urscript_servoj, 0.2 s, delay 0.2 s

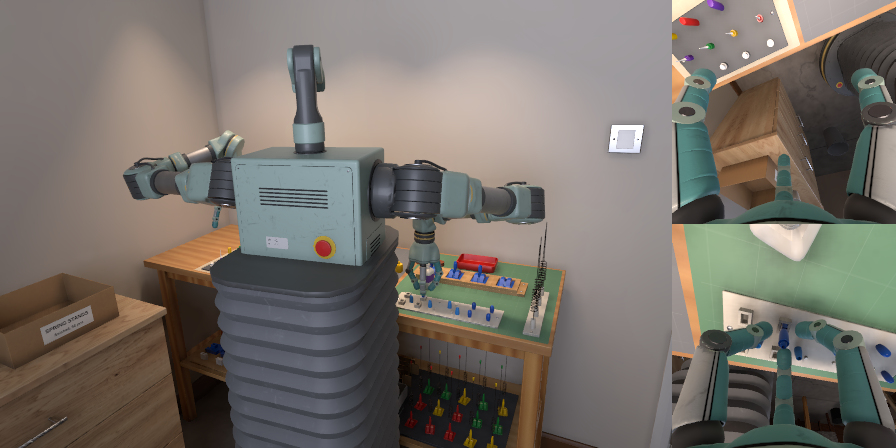R joints 73 38 -96 113 -138 96 -19, 425 -158 846, 0 0 -100, -39 -92 0, 30, tips 0 -23 146, 19 11 146, -20 12 147. L joints 65 79 -53 116 -136 130 -102, 374 440 1038, 0 0 -100, 0 -100 0, 142, tips 0 82 147, 71 -41 147, -71 -41 147. Torso joints 409. Base. Camera -825 -401 1446, 88 37 -30, 37 -93 -5
servoj([1.2799, 0.6639, -1.6836, 1.9638, -2.4015, 1.6677, -0.3341]) # right
rq_move(202) # right
set_thumb([0.000, -0.023, 0.146]) # right
set_index([0.019, 0.011, 0.146]) # right
set_middle([-0.020, 0.012, 0.147]) # right
servoj([1.1367, 1.3782, -0.9190, 2.0197, -2.3686, 2.2717, -1.7754]) # left
rq_move(0) # left
set_thumb([0.000, 0.082, 0.147]) # left
set_index([0.071, -0.041, 0.147]) # left
set_middle([-0.071, -0.041, 0.147]) # left
set_torso([0.409])
set_base([0.000, 0.000, 0.0000])

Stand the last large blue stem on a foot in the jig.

rq_move(226) # right
set_thumb([0.000, -0.016, 0.146]) # right
set_index([0.013, 0.007, 0.147]) # right
set_middle([-0.012, 0.007, 0.147]) # right
set_base([0.000, 0.000, -0.0004])
